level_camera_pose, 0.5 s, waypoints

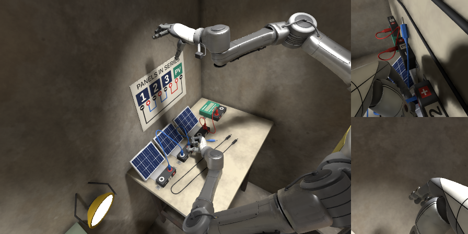R -71 319 805, -60 66 45, -61 -74 28, 104, tips 9 -10 133, 25 112 135, 7 113 135, -11 113 131. L -12 866 728, -84 38 39, -41 1 -91, 0, tips 18 -40 122, 19 -62 123, 7 -48 68, -11 -46 60. Base. Camera 915, -7 66 75, 99 10 0
R482580451440566545439426528104t500500500i500500500m500500500r500500500 L497717432416538539459501409000t500500500i500500500m500500500r500500500 B500500500

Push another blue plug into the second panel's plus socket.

R482580452440567544438427529104 L497719432416539538459501409000t505465479i508532476r500499500
